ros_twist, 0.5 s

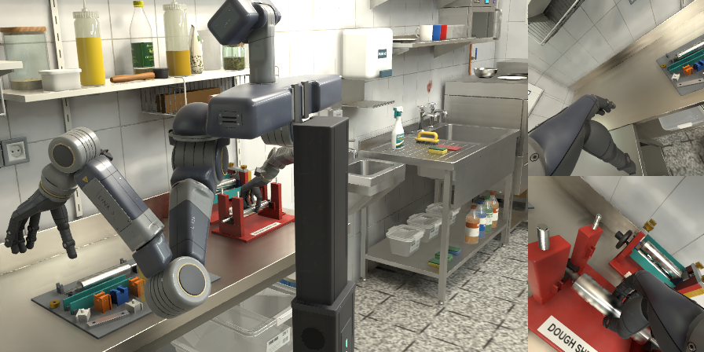R 417 -653 84, 0 7 -100, 100 -10 0, 34, tips 17 18 125, 19 68 126, 5 67 126, -12 65 122, -27 62 109. L 283 457 364, 0 0 -100, -100 0 0, 96, tips 15 12 123, 21 -106 124, 4 -106 125, -13 -107 122, -28 -104 102. Base. Camera -541 1184 768, 42 -87 -26, -90 -43 -3

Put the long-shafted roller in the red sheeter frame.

right_twist: {linear: {x: 0.000, y: 0.001, z: 0.001}, angular: {x: 0.00, y: 0.00, z: 0.00}}
right_gripper: {position: 0.056}
right_thumb: {thumb_x: 0.001, thumb_y: -0.030, thumb_z: 0.000}
right_index: {index_x: 0.001, index_y: 0.035, index_z: 0.001}
right_middle: {middle_x: -0.001, middle_y: 0.032, middle_z: 0.000}
right_ring: {ring_x: 0.000, ring_y: 0.031, ring_z: 0.000}
right_little: {little_x: -0.001, little_y: 0.039, little_z: 0.000}
left_twist: {linear: {x: -0.001, y: 0.001, z: 0.000}, angular: {x: 0.00, y: 0.00, z: 0.00}}
left_gripper: {position: 0.096}
left_thumb: {thumb_x: 0.000, thumb_y: 0.000, thumb_z: 0.000}
left_index: {index_x: 0.000, index_y: 0.000, index_z: 0.000}
left_middle: {middle_x: 0.000, middle_y: 0.000, middle_z: 0.000}
left_ring: {ring_x: 0.000, ring_y: 0.000, ring_z: 0.000}
left_little: {little_x: 0.000, little_y: 0.000, little_z: 0.000}
cmd_vel: {linear: {x: 0.000, y: 0.000}, angular: {z: 0.000}}
